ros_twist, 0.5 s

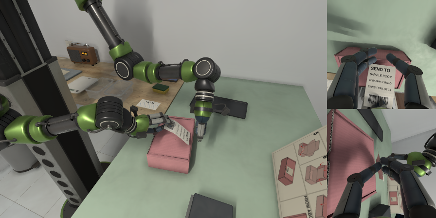R 463 -22 157, 72 61 -33, 42 0 91, 0, tips 0 -7 145, 12 5 146, -12 7 146. L 588 -14 117, 0 0 -100, 0 -100 0, 21, tips 0 20 145, 12 -18 147, -12 -18 147. Base. Camera 580 -496 588, -21 78 -59, 97 23 -4

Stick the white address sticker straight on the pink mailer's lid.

right_twist: {linear: {x: -0.029, y: 0.000, z: -0.060}, angular: {x: 0.00, y: 0.15, z: -0.01}}
right_gripper: {position: 0.000}
right_thumb: {thumb_x: 0.000, thumb_y: 0.000, thumb_z: 0.000}
right_index: {index_x: 0.000, index_y: 0.000, index_z: 0.000}
right_middle: {middle_x: 0.000, middle_y: 0.000, middle_z: 0.000}
left_twist: {linear: {x: 0.000, y: 0.000, z: 0.000}, angular: {x: 0.00, y: 0.00, z: 0.00}}
left_gripper: {position: 0.021}
left_thumb: {thumb_x: 0.000, thumb_y: 0.000, thumb_z: 0.000}
left_index: {index_x: 0.000, index_y: 0.000, index_z: 0.000}
left_middle: {middle_x: 0.000, middle_y: 0.000, middle_z: 0.000}
cmd_vel: {linear: {x: 0.000, y: 0.000}, angular: {z: 0.000}}
